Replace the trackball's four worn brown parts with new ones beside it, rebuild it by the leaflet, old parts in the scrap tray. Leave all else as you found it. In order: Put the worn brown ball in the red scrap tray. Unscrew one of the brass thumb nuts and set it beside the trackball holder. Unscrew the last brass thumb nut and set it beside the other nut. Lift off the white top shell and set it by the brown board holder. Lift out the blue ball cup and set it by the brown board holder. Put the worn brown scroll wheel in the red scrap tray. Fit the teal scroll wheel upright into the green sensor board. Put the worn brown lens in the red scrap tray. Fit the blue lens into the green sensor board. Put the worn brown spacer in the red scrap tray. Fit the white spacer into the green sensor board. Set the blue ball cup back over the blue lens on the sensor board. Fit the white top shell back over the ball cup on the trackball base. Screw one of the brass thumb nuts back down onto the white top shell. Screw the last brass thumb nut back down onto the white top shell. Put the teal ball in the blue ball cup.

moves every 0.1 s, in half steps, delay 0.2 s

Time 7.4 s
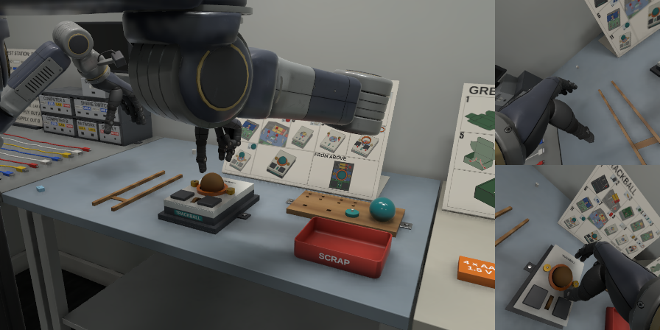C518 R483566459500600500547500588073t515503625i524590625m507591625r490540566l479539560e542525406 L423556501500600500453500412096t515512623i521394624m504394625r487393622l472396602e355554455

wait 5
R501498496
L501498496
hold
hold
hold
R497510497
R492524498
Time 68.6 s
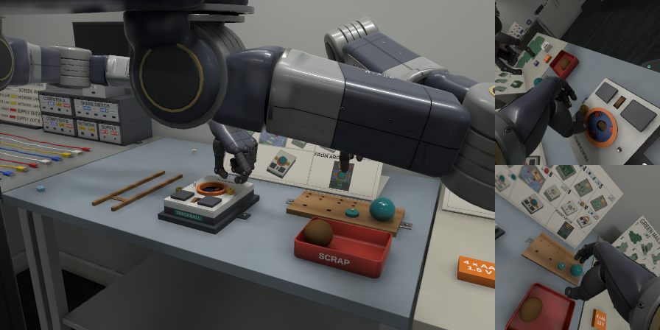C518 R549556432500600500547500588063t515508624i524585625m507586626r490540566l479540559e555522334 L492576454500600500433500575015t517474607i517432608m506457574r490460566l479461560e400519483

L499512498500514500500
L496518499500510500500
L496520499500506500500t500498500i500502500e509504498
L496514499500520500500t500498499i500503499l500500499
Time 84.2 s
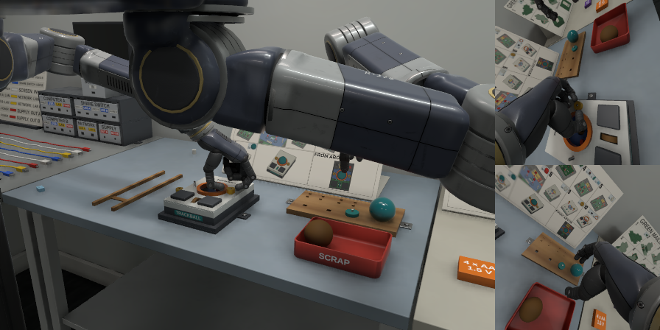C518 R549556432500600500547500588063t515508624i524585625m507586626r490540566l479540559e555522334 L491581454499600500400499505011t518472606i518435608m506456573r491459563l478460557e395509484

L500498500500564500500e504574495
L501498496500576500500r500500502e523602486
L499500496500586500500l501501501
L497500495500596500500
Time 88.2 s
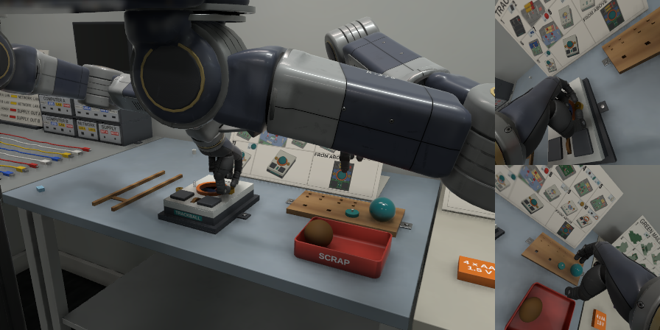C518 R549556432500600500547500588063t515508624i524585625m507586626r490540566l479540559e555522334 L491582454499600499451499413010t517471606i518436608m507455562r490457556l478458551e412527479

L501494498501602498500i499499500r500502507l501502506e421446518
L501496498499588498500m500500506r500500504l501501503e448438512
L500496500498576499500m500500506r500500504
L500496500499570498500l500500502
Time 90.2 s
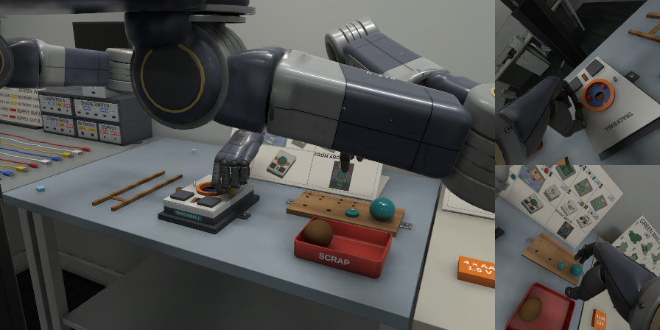C518 R549556432500600500547500588063t515508624i524585625m507586626r490540566l479540559e555522334 L492582453500600499562501578008t518470606i518438608m507456574r490460566l478460559e437519469

Lt500498498i500503498m500500498r500500498l501500498
Lm500500497r500500497
Lt500497500i500502500m500500497l501500497
Lm500500497r500500497
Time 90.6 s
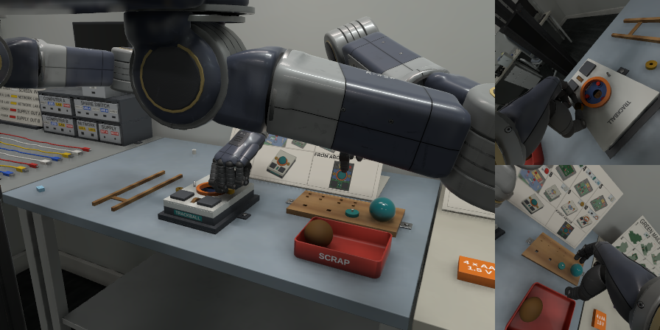C518 R549556432500600500547500588063t515508624i524585625m507586626r490540566l479540559e555522334 L491582453500600499572501569006t517469606i518440607m507456573r490460565l479460559e440519467

L498500499502484499500m500500497r500500497l500500498
L498500499502460499500t501498499i501504499m500500497l500500498e478500518
L498502501500432500500t501497498i501504498m500500497r500499497l500500498
L499502502500406500500i501505498m500500497l500499498
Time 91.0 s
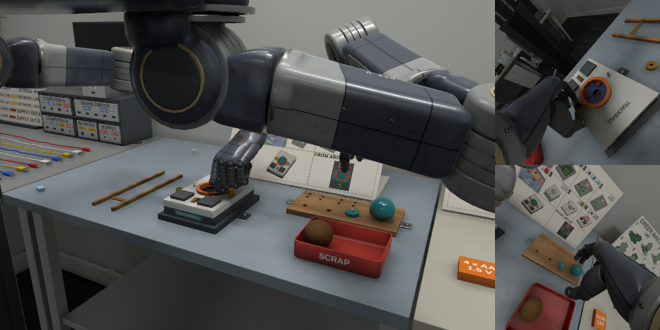C518 R549556432500600500547500588063t515508624i524585625m507586626r490540566l479540559e555522334 L492582453500600500569500573006t517468606i518439608m507456569r490460562l479460556e439519467

L497502503500392500500t501496498m500500497r500499497l500499498e402520548
L497500503501388498500t500496498i501506497l500499498
L497500503501386498500m500499498r499499498l500499498e389512536
L497502503501386498500
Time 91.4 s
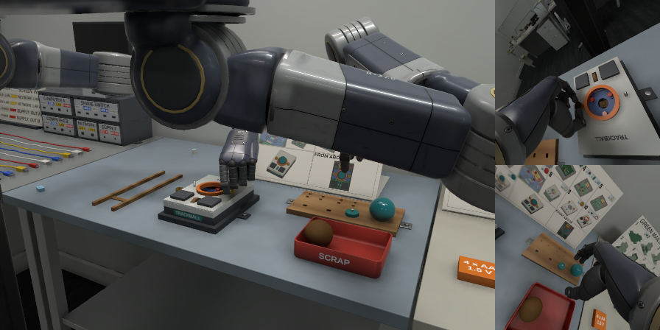C518 R549556432500600500547500588063t515508624i524585625m507586626r490540566l479540559e555522334 L492582453499600500512500599005t518468606i518439608m507456565r491459559l479460553e424522476

L495500503499396498500r499499499l500499499e405492517
L496500501499406498500e427466514
L496502501500414500500e453440511
L496500501500426500500m500500499r500499499
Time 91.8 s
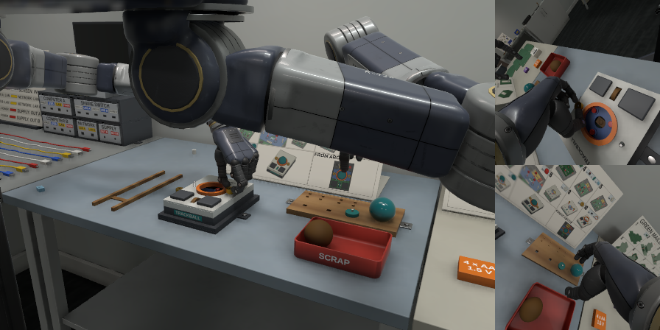C518 R549556432500600500547500588063t515508624i524585625m507586626r490540566l479540559e555522334 L492582454499600501436499577006t518468606i518439608m507455564r490458557l478458552e402522482

L496500501501436498500
L496502499501442498500e504450499
L494502498500442500500e504490499
Re501500504 L495502496499438502500e496546501
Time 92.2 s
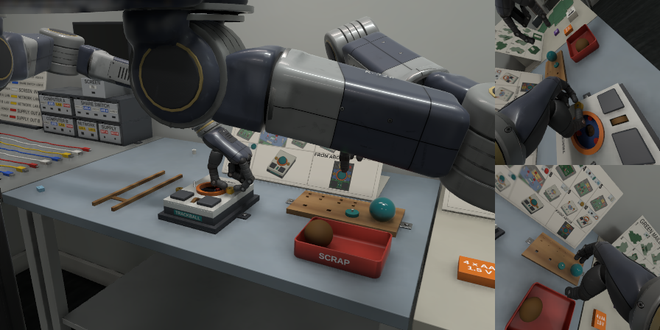C518 R549556432500600500547500588063t515508624i524585625m507586626r490540566l479540559e555522334 L492582454500600500403500525006t518468606i518439608m507455563r490457556l478458551e396506484

L495502496500434500500e499580498
L494502498500428500500
L496502499500414500500
L496502499502400501500
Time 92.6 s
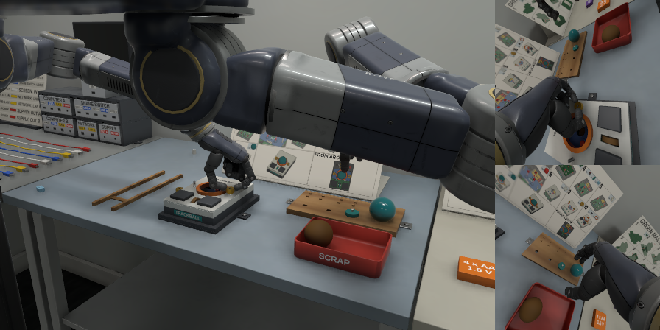C518 R549556432500600500547500588063t515508624i524585625m507586626r490540566l479540559e555522334 L491582454499600500401499485006t517468606i518439607m507455563r490457556l478458551e395515483

L497502497502392501500e596538479
L497502497502392501500i501505498
L497502497501410502500t500499499i500502499
L495502496501436502500t500501500i500499500e563522471
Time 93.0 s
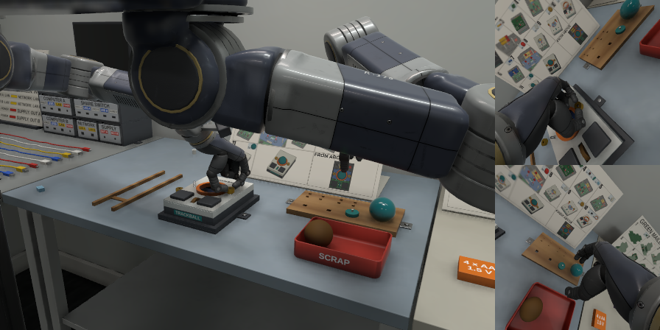C518 R549556432500600500547500588063t515508624i524585625m507586626r490540566l479540559e555522334 L491582454500600499435500424006t518468606i518439607m507455563r490457556l478458551e409525480

L496500499501482502500t500502500i499498500
L496498501499530502500t500504500i500497500
L498498501499572502500e437472529
L498496501500598500500i500498500m500501503r500501502l500501501
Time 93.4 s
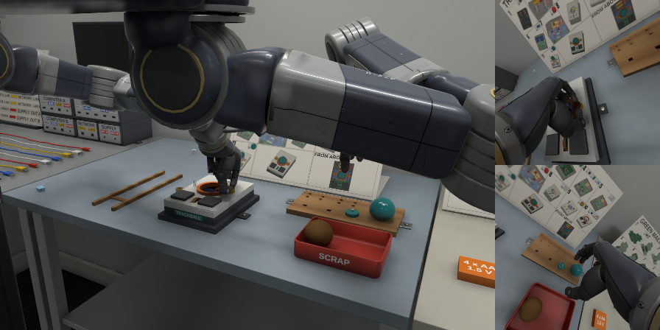C518 R549556432500600500547500588063t515508624i524585625m507586626r490540566l479540559e555522334 L491582454500600500471500404008t517469606i518437608m507455563r490457556l478458551e419528476

L498496499500606500500m500501507r500503503l501502505e400466528
L501496498498606499500m500502507r500502506l500501503e408458520
L501496498498594499500m500501507r500501504l501502505e435442514
L500496500499578498500m499500505r500500503l500501504
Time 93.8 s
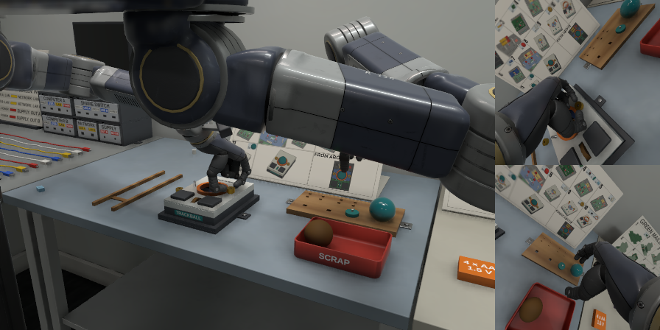C518 R549556432500600500547500588063t515508624i524585625m507586626r490540566l479540559e555522334 L491581454499600500421499438011t517472606i518435608m507456566r490459558l478459553e404523482

L500498500499570498500r500500502l501501504
L500498500499568498500m500499502r500500502
L501496502499564498500r500500502
L502496501498562499500r500500502
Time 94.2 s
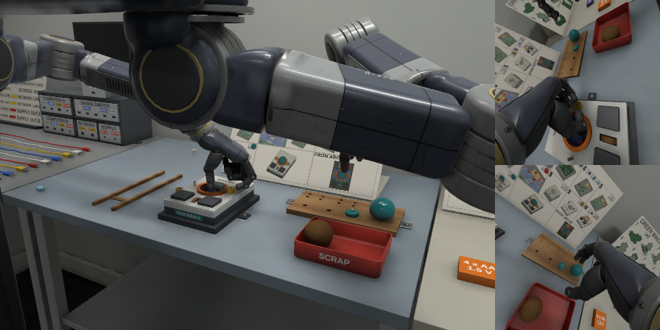C518 R549556432500600500547500588063t515508624i524585625m507586626r490540566l479540559e555522334 L491581454499600500400499497011t517472606i518435608m506457573r490460563l478461558e395513484

L501498498500566500500r500500502e510556495
L501498496500578500500
L499500496498588499500
L499500496499598498500
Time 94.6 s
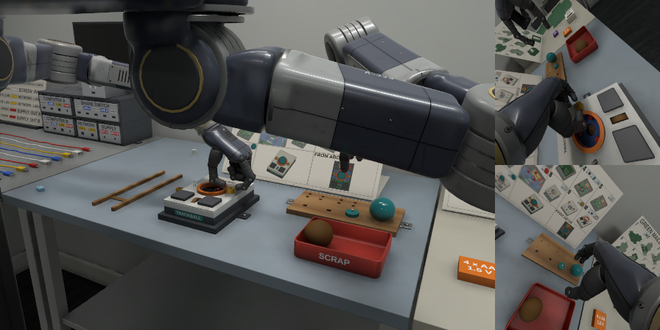C518 R549556432500600500547500588063t515508624i524585625m507586626r490540566l479540559e555522334 L492581454499600500410499543011t517472606i518435608m507456574r490460565l479461559e394518483

L499500496501606498500
L499500496502610501500e611490477
L499500496502612501500
L497500497500612500500t500496500i500505500e613476459
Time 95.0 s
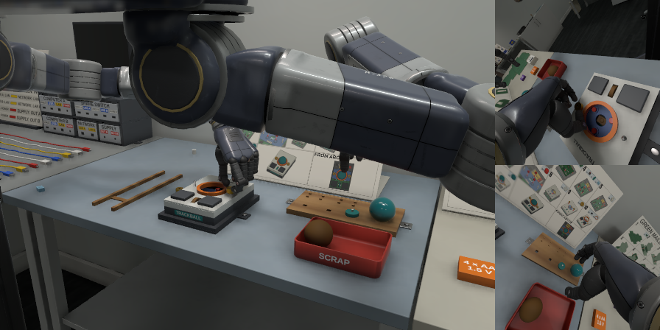C518 R549556432500600500547500588063t515508624i524585625m507586626r490540566l479540559e555522334 L492581454500600500461500592011t517472606i518435608m507456574r490460566l479461559e408526480

L495502496502612501500
L496502499502596501500
L496500499502574501500t500502500i500502500e562482462
L496502499502532499500t500499499i500501499
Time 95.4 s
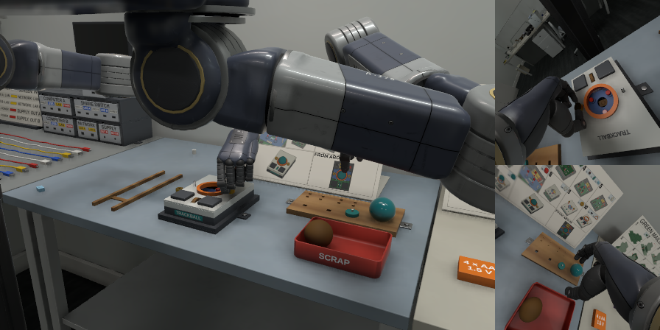C518 R549556432500600500547500588063t515508624i524585625m507586626r490540566l479540559e555522334 L492582453500600499542501591008t518470606i518438608m507456574r490460566l479461559e432522472

L498500499504482499500t500497499i501504498m500500497r500500497l500500498
L499500504502438501500t500497499i501502498
L499500504502408501500t500496499i500503499m500500497r500500497l501500497e430518539
L497502503502394501500t501496499i501504499m500500497r500500497
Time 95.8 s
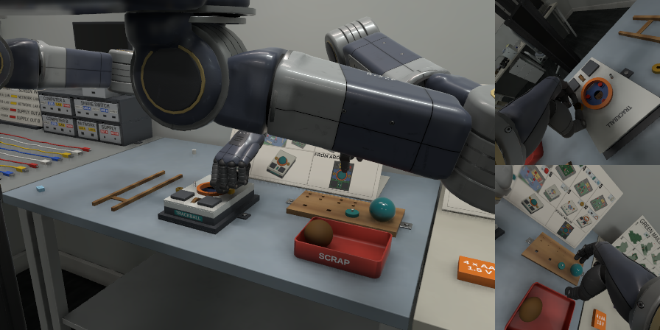C518 R549556432500600500547500588063t515508624i524585625m507586626r490540566l479540559e555522334 L492582452500600500562500578006t518470606i518440607m507456573r490460565l479461559e437520469

L497502503500388500500i500505499m500500497l501499498e391520542
L497502503500386500500t501496498i501506498m500500497r500500497l500500498
L494502505500388500500t502495498m500500497r500500497l500500498e390510525
L495502503501394498500
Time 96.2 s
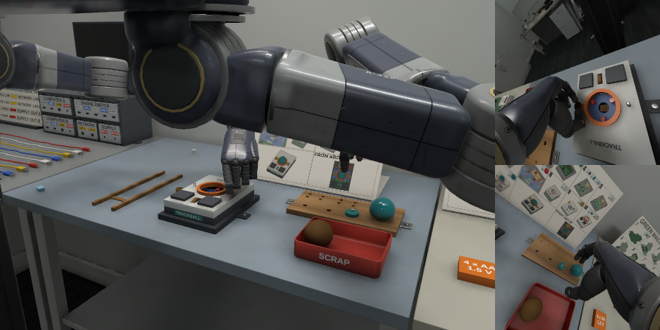C518 R549556432500600500547500588063t515508624i524585625m507586626r490540566l479540559e555522334 L492582453500600500493500600005t517468606i518440607m507456569r490460561l479461556e419524477

L495502503501404498500t501495498m500500497r500499498l500499498e423474514
L495502503500412500500
L496502501500422500500e468444509
L494502500502430499500m500499498r500499498l500499498
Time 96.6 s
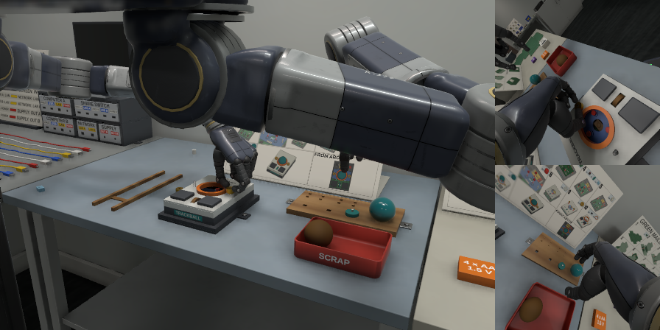C518 R549556432500600500547500588063t515508624i524585625m507586626r490540566l479540559e555522334 L492581454500600500425500566005t518468606i518440607m507456566r490460559l479460554e398523482

L494504500500434500500e493472502
L494504498500434500500e498508499
L494504498500434500500t501495497r499498499
L494504498502434501500
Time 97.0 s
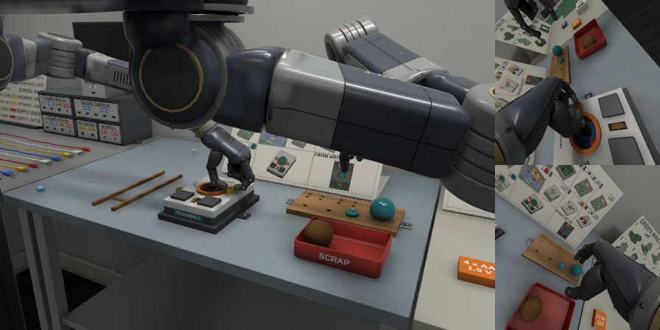C518 R549556432500600500547500588063t515508624i524585625m507586626r490540566l479540559e555522334 L492581454499600499401499511005t517468606i518439607m507455563r490459556l478459551e394514484

L494504498502426501500
L494502498502410501500e555542491
L494502498502398501500e582538485
L496502499502392501500
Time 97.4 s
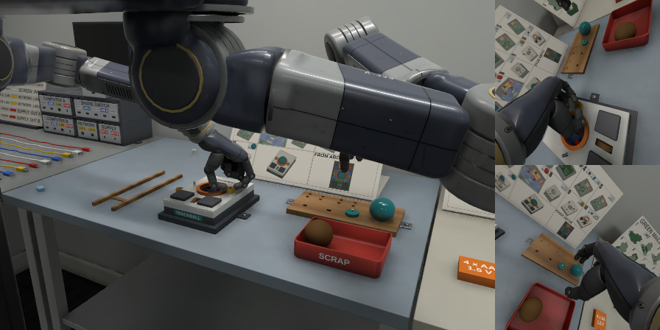C518 R549556432500600500547500588063t515508624i524585625m507586626r490540566l479540559e555522334 L491581454499600500406499467005t518468606i518439607m507455563r490457556l478459551e397519483

L497502497502396501500t500497499i500504499e602536466
L497502497502414501500t500499500i500501500
L496502499502448501500t500501500i500499500
L496502499502498501500t501503500i500497500
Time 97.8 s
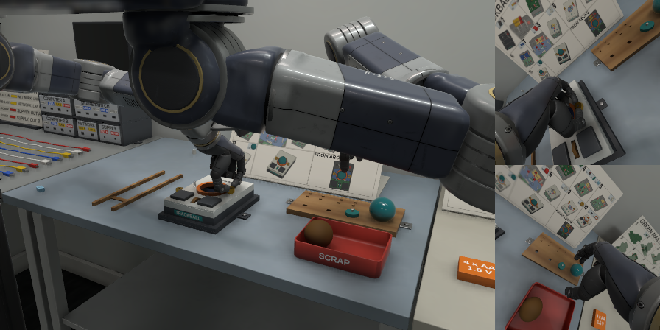C518 R549556432500600500547500588063t515508624i524585625m507586626r490540566l479540559e555522334 L491581454500600499456499410005t518468606i518439607m507455563r490457556l478459551e416527478

L498500501502544501500t501504500i500496500e463480520
L499496502500580500500t500503500
L499494502500602500500m500501502r500501502l500501501e404460534
L500496500501608498500m500501506r500502504l500501503
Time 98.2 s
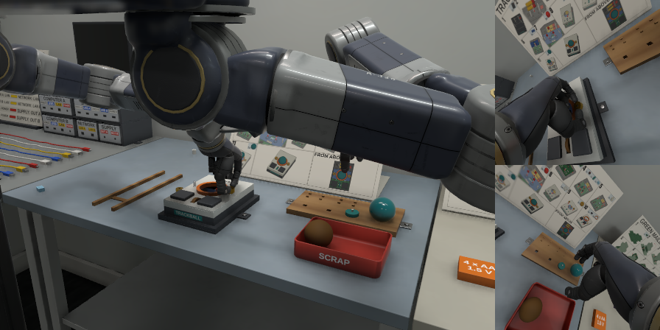C518 R549556432500600500547500588063t515508624i524585625m507586626r490540566l479540559e555522334 L491582454499600500455500411010t518471606i518436607m507455563r490457556l478459551e414526479

L498496499499604498500m500502507r501503505e411458517
L501496498498590499500m500501507r500501506l501501505e442444512
L500496500499576498500m500500505
L500496500499568498500m500499504r500500504
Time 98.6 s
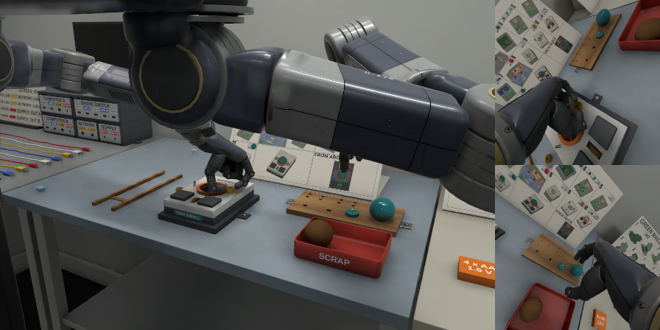C518 R549556432500600500547500588063t515508624i524585625m507586626r490540566l479540559e555522334 L491581454499600500405499468011t518472606i518435607m507457569r490460560l478460554e397516483

L502496501499566498500l500500502
L502498501499564498500r500500502
L500498500501564498500l500500502e502526499
L501498498500568500500r500500501e520530498
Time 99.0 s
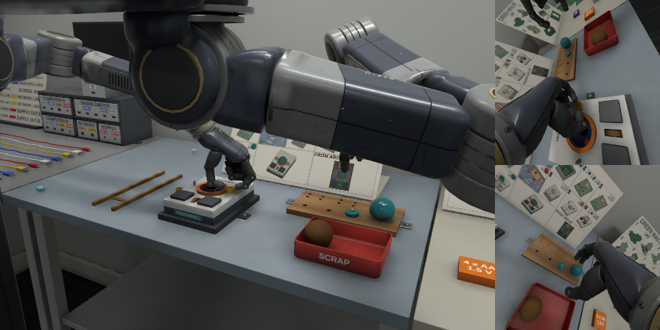C518 R549556432500600500547500588063t515508624i524585625m507586626r490540566l479540559e555522334 L491581454499600500402499518011t518472606i518435607m507456574r490460565l478461558e394513484

L501498496500578500500
L499500496498586499500e548542492
L499500496498598499500
L499498496501606498500e593512482
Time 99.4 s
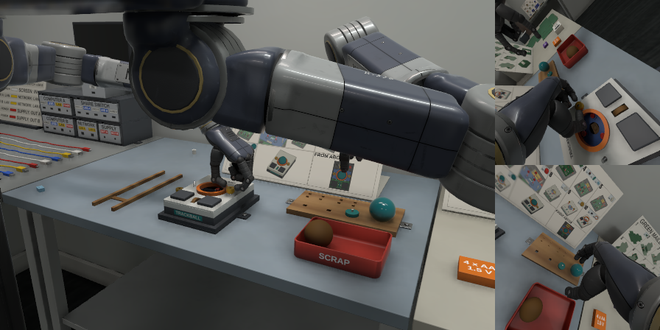C518 R549556432500600500547500588063t515508624i524585625m507586626r490540566l479540559e555522334 L492581454499600501420499560011t518472606i518435607m507456574r490460566l478461559e397519483

L497500495501610498500
L497502495502612501500e615488464
L497502495502612501500
L497500497502610501500t500498500i500502500e605480448
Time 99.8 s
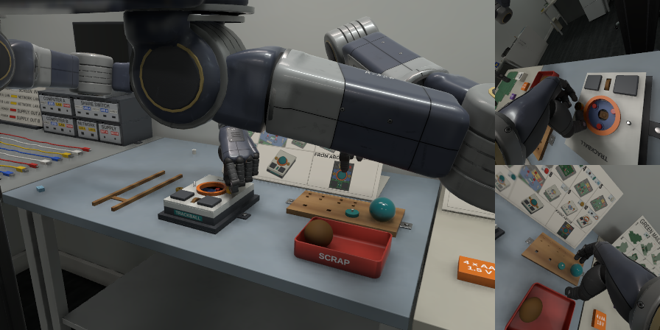C518 R549556432500600500547500588063t515508624i524585625m507586626r490540566l479540559e555522334 L492581454500600500484500599011t518472606i518435607m507456574r490460566l478461559e415522479

L496502499502594501500t500495500i500505500
L496502499502570501500
L496500499502540501500t500501500i500505500
Lt500501500i500501500
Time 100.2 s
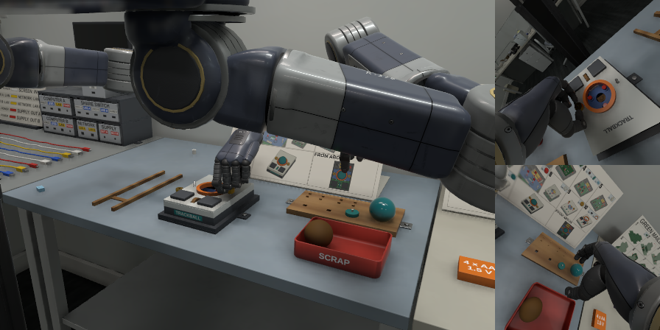C518 R549556432500600500547500588063t515508624i524585625m507586626r490540566l479540559e555522334 L492582453500600499559501581009t518470606i518437607m507456574r490460566l478461559e436519469

Lt500498499i501502499m500500499r500500499
L498500501t500496498i500502498m500500497r500500497l501500497
Lt500498499i500501499
Lt500498499i500503499m500500497r500500497
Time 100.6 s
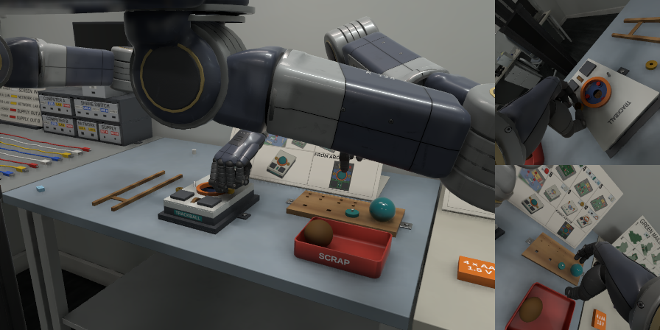C518 R549556432500600500547500588063t515508624i524585625m507586626r490540566l479540559e555522334 L491582452500600499572501569007t518470606i518440608m507456574r490460566l478461559e440519467

Lm500500497r500500497l500500498
L496500501m500500497
L496502501m500500497r500499498l500499498
Lt501498499
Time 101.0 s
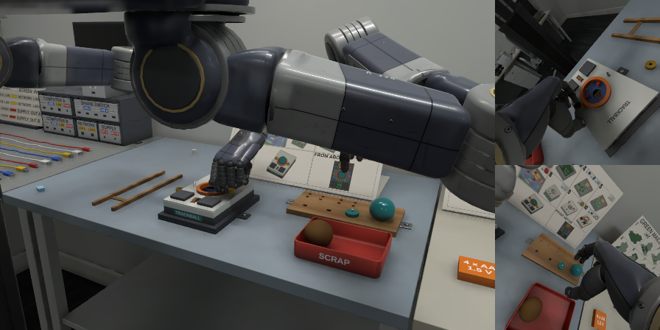C518 R549556432500600500547500588063t515508624i524585625m507586626r490540566l479540559e555522334 L492582453500600500572500570005t518468606i518439608m507456570r490460562l479460556e440519467

Lt501497499i501505498m500500498r500499498l500499498
Lm500499498r500499498
L496502501500492500500t500496498i501506497m500500497r500499497l500499498
L498502501500470500500t500495498i501507497m500500497l500499498e484500512
L498502501500444500500m500500498
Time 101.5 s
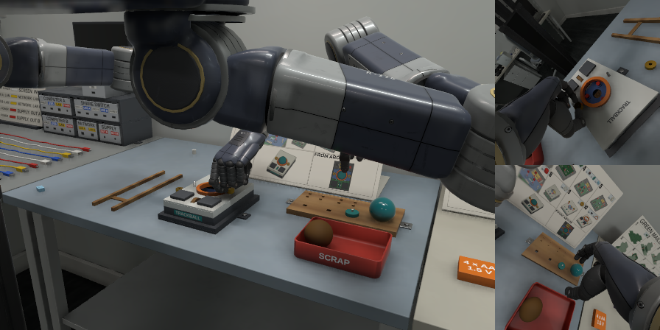C518 R549556432500600500547500588063t515508624i524585625m507586626r490540566l479540559e555522334 L492582453500600500572500570005t518468606i518439608m507456566r490459559l478459553e440519467

L498502501502416499500r499499498
L497502503500396500500t501495498e408518548
L497502503500388500500
L497502503500386500500e386514539
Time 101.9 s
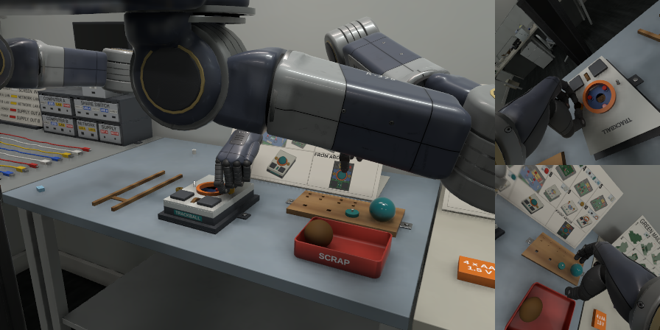C518 R549556432500600500547500588063t515508624i524585625m507586626r490540566l479540559e555522334 L492582453500600501540500592005t517468606i518439608m507456563r490458557l478458551e432520472

L497502503501386498500
L495502503501390498500e397496521
L495502503499402498500e418474515
L495502503498410499500e447446511
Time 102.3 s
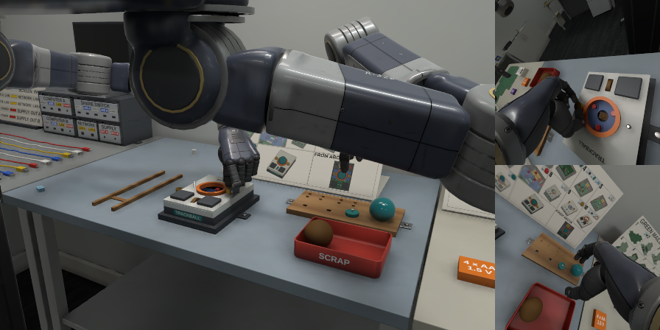C518 R549556432500600500547500588063t515508624i524585625m507586626r490540566l479540559e555522334 L492582454499600501459499591005t518468606i518439608m507455563r490457556l478458551e409523481

L495502503500420500500
L496502501501432498500
L494502500501440498500
L494502500500444500500e500466500
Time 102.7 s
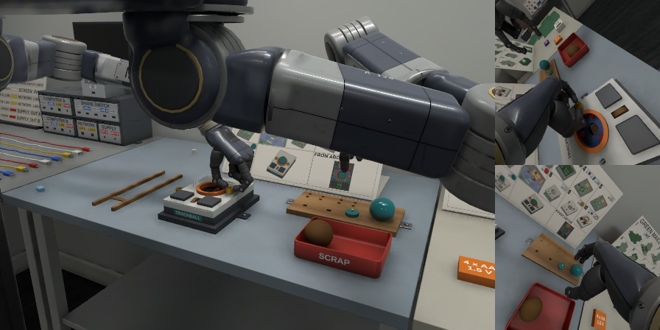C518 R549556432500600500547500588063t515508624i524585625m507586626r490540566l479540559e555522334 L492582454499600500411499545005t518468606i518439608m507455563r490457556l478458551e396512484

L494504498499442502500e495526503
L494504498500436500500e494568500
L494502498501434498500e505570497
L494502498500426500500
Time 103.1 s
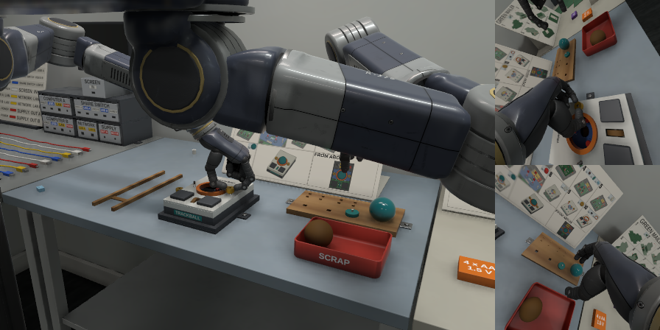C518 R549556432500600500547500588063t515508624i524585625m507586626r490540566l479540559e555522334 L491582454499600500400499498005t518468606i518439608m507455563r490457556l478458551e395511484

L494504498500410500500
L494504498500396500500e582546483
L494502498500390500500
L496502499502396501500t500497499i501504498e602534466
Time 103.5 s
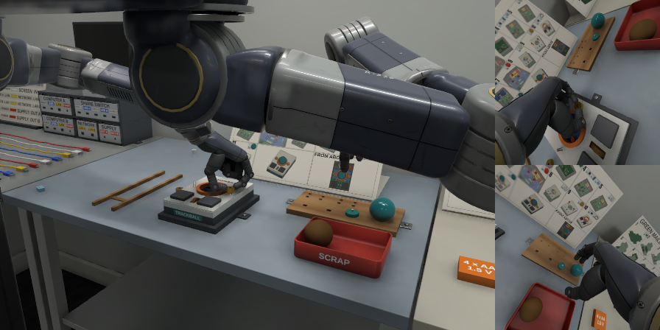C518 R549556432500600500547500588063t515508624i524585625m507586626r490540566l479540559e555522334 L491581454500600499419499441005t518468606i518439608m507455563r490457556l478458551e406522481

L497502497502416501500t500499500i500501500
L496502499502452501500t500501500i500499500
L496500499502502501500t500503501i499497500
L498498501500548500500t500504501i499496500e461478520
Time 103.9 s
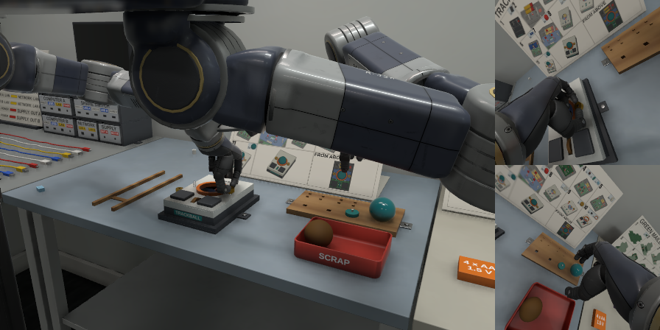C518 R549556432500600500547500588063t515508624i524585625m507586626r490540566l479540559e555522334 L490581454500600500470500405005t518468606i518439608m507455563r490457556l478458551e420527476

L499498502500584500500i500497500
L499496502500602500500t500501499i500498500m500501503r500501502l500501502e403466531
L498496499498608499500t500500499m500500506r500501504l501502503e401460524
L499496498498604499500m500501507r501503505l501502506
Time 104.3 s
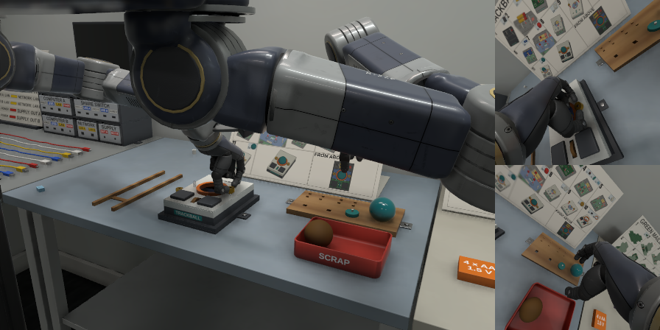C518 R549556432500600500547500588063t515508624i524585625m507586626r490540566l479540559e555522334 L491582454499600500437500423011t518472607i518435608m507456563r490457556l478458551e408523481

L501496498499588498500m499500506r500501506l500500504e443448510
L500496500499572498500m499500505r500500504l500500503
L500496500499566498500r500499503l500500502
L502498501499562498500m500500502r500500502
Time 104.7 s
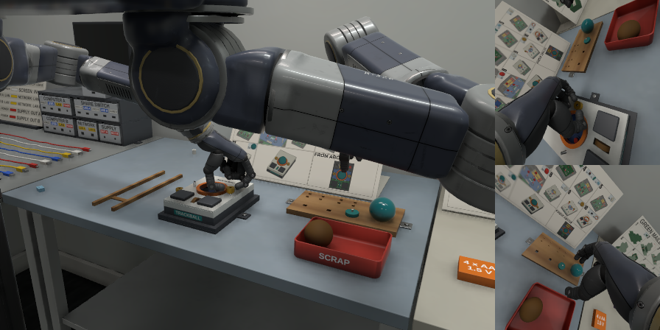C518 R549556432500600500547500588063t515508624i524585625m507586626r490540566l479540559e555522334 L491581454499600500402499483011t518471606i518435608m506457571r490460562l478460557e395512484

L501498502501562498500r500500502
L502498499500562500500l500500501
L501498498498566499500r500500501e509576492
L499498496498578499500e524602484
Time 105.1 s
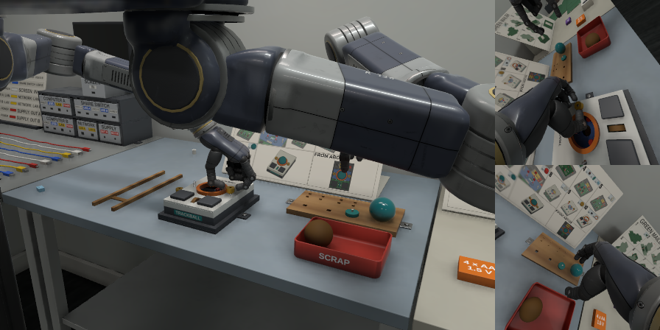C518 R549556432500600500547500588063t515508624i524585625m507586626r490540566l479540559e555522334 L491581454499600501403499524011t518471606i518434608m506457574r490459565l478460558e394512484

L497500495500590500500l501501501
L497500495500600500500
L499498496501606498500
L499500496501610498500e609484478
